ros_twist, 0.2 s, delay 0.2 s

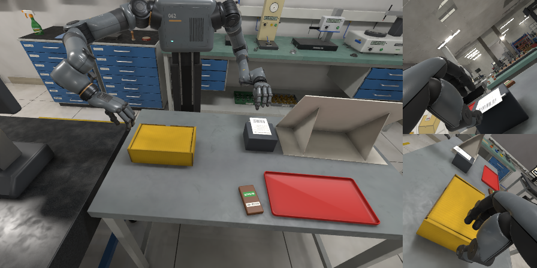R 584 -267 142, 0 10 -99, 27 96 10, 39, tips 17 19 123, 26 75 125, 6 75 124, -15 75 121. L 467 311 118, 74 -14 -66, -65 11 -75, 36, tips 17 -21 123, 26 -73 124, 6 -73 124, -15 -73 120. Base. Camera 1166 -48 584, -74 10 -66, 11 99 3

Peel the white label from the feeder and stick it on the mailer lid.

right_twist: {linear: {x: 0.000, y: 0.000, z: 0.000}, angular: {x: 0.00, y: 0.00, z: 0.00}}
right_gripper: {position: 0.040}
right_thumb: {thumb_x: 0.000, thumb_y: 0.000, thumb_z: 0.000}
right_index: {index_x: 0.000, index_y: 0.000, index_z: 0.000}
right_middle: {middle_x: 0.000, middle_y: 0.000, middle_z: 0.000}
right_ring: {ring_x: 0.000, ring_y: 0.000, ring_z: 0.000}
left_twist: {linear: {x: 0.094, y: -0.017, z: -0.033}, angular: {x: 0.00, y: 0.00, z: 0.00}}
left_gripper: {position: 0.025}
left_thumb: {thumb_x: 0.000, thumb_y: -0.010, thumb_z: 0.000}
left_index: {index_x: -0.001, index_y: 0.012, index_z: 0.000}
left_middle: {middle_x: 0.000, middle_y: 0.012, middle_z: 0.000}
left_ring: {ring_x: 0.001, ring_y: 0.012, ring_z: 0.000}
cmd_vel: {linear: {x: 0.000, y: 0.000}, angular: {z: 0.00}}
